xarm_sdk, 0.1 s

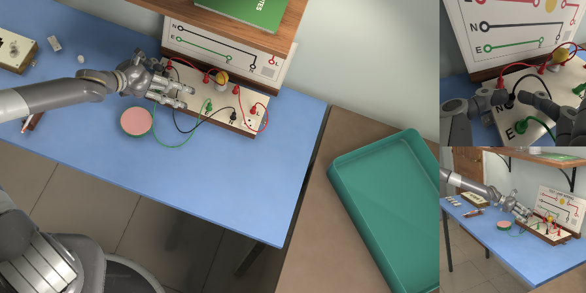R 733 -210 76, 54 -69 -48, -76 -65 9, 13, tips 0 -19 158, 30 125 157, 0 18 160, -30 125 157. Base. Camera -126 -244 1410, 42 -9 -90, 1 -99 11
arm.set_servo_cartesian([733.3, -209.9, 76.4, 169.2, -60.9, -39.9])
arm.set_gripper_position(73)
arm.move_thumb(0.0, -18.6, 158.2)
arm.move_index(30.3, 124.8, 156.9)
arm.move_middle(0.0, 17.8, 159.8)
arm.move_ring(-30.3, 124.9, 156.9)
base.move(0.0, 0.0, 0.0)

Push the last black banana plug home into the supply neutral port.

arm.set_servo_cartesian([732.8, -210.3, 77.3, 169.1, -60.8, -39.9])
arm.set_gripper_position(66)
arm.move_thumb(0.0, -18.4, 158.3)
arm.move_index(30.3, 124.7, 157.1)
arm.move_middle(0.0, 17.2, 159.5)
arm.move_ring(-30.3, 125.1, 156.6)
base.move(0.1, 0.0, 0.0)
